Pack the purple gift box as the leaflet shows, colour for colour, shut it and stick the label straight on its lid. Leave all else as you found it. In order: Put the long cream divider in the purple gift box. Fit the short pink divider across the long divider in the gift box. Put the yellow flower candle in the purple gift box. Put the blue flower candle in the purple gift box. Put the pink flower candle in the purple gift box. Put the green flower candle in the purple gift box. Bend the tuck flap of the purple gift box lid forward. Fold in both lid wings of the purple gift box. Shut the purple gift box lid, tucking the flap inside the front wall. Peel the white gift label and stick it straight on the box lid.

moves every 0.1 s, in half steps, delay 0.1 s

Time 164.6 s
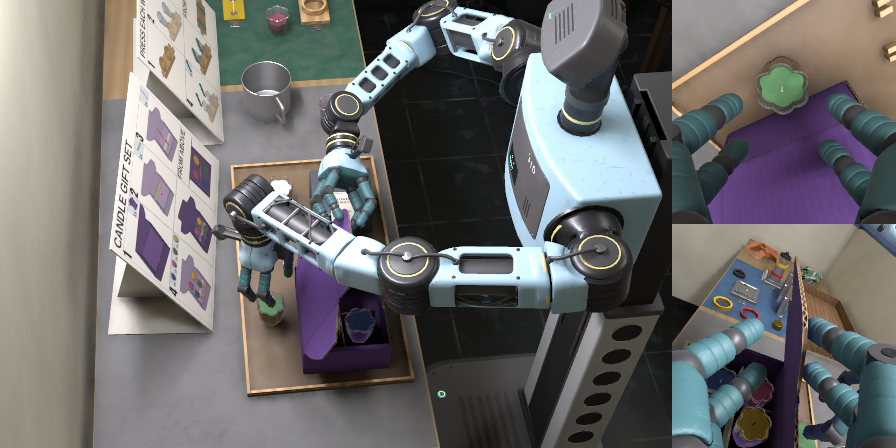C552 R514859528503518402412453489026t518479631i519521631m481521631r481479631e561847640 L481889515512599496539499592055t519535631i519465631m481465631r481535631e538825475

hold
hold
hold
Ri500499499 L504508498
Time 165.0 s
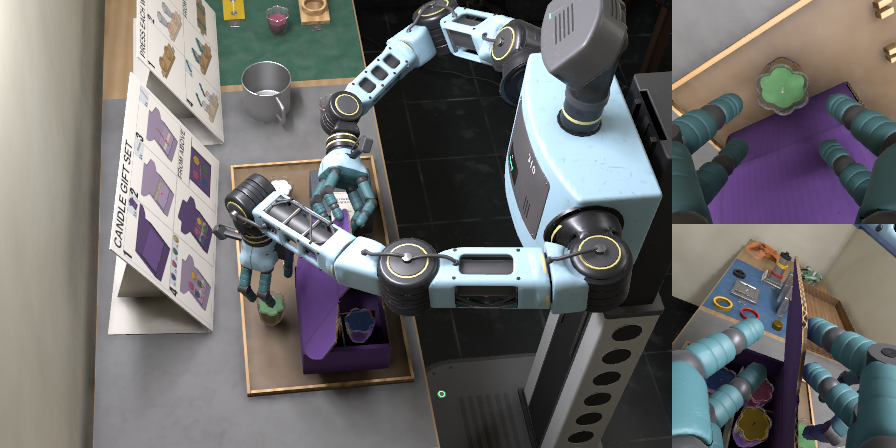C552 R513859528503518402412453489025t518479631i519521631m481521631r481479631e561847640 L481889515511599495539500592055t519535631i519465631m481465631r481535631e538825474

L504520498
Ri500499500 L503536496
L501546497
L503552496
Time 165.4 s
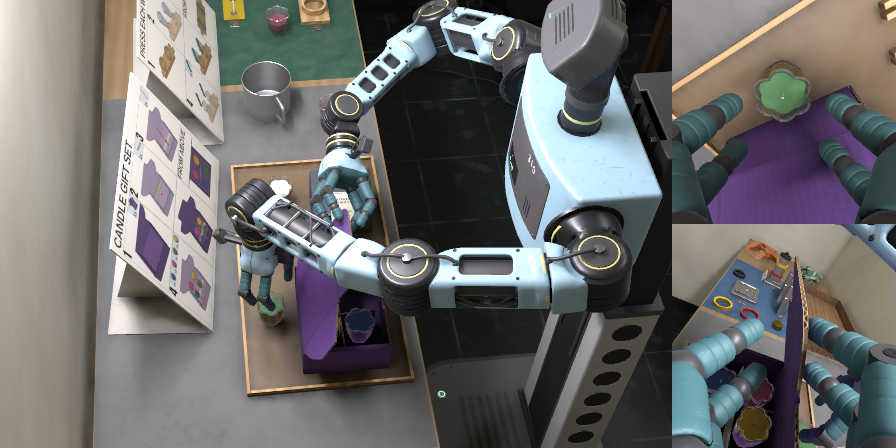C552 R514859528503518402412453489026t518479631i519521631m481521631r481479631e561847640 L481893515511599495539500592055t519535631i519465631m481465631r481535631e538827476

L504554498
L504548498
L504538498501500502500
L504522498
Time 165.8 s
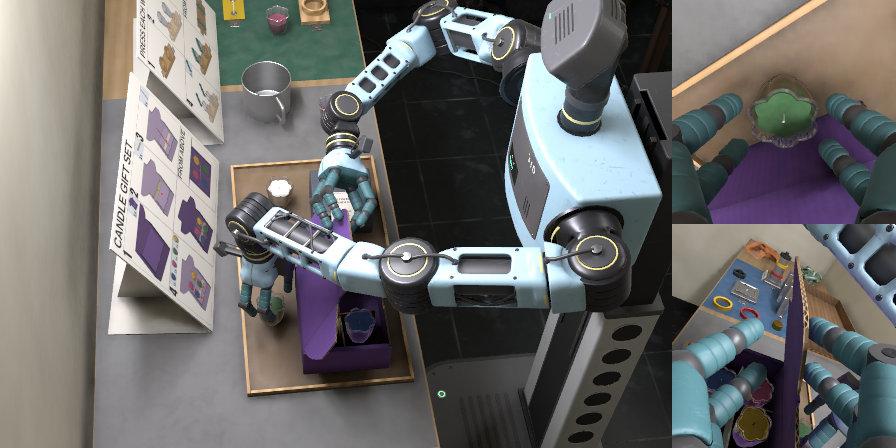C552 R513859528503518402412453489026t518479631i519521631m481521631r481479631e561847640 L481902515512599495539500592055t519535631i519465631m481465631r481535631e540831479

hold
hold
Ri500498499 Lt500495500i500505500m500505500r500495500
hold
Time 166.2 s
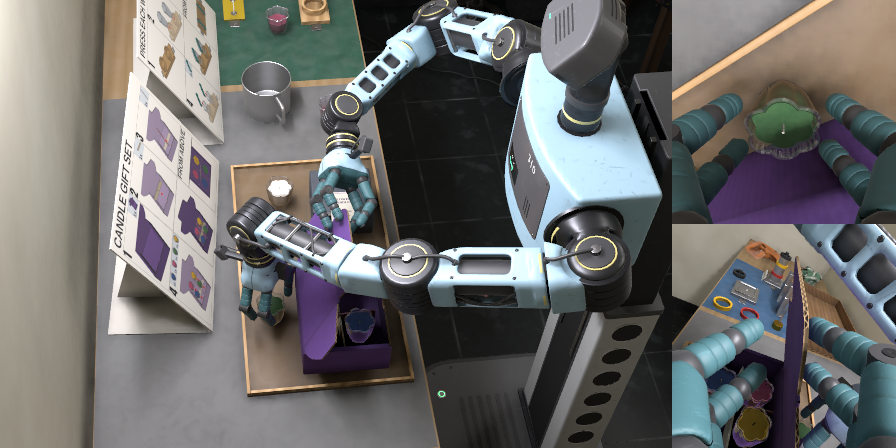C552 R513859528503518402412453489026t518479631i519521631m481521631r481479631e561847640 L481903515511599495539500592054t519535631i519465631m481466631r481534631e540832479

Lt500495500i500505500m500505500r500495500
Lt500494500i500505500m500505500r500495500
Ri500497500 Lt500494500i500505500m500505500r500495500
Lt500494500i500505500m500505500r500495500
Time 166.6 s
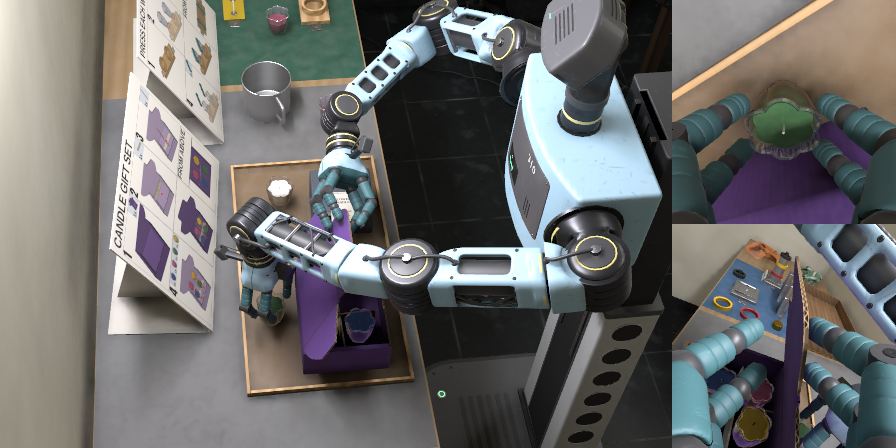C552 R513859528503518402412453489026t518479631i519521631m481521631r481479631e561847640 L481903515511599495539500592040t519528632i519471631m481471631r481528631e540832479

Lt500494500i500505500m500501500r500495500
Lt500499500i500505500r500500499
Lt500497499i500503499m500504499r500497499
Ri500498499 Lt500493497i500510497m500513497r500490497
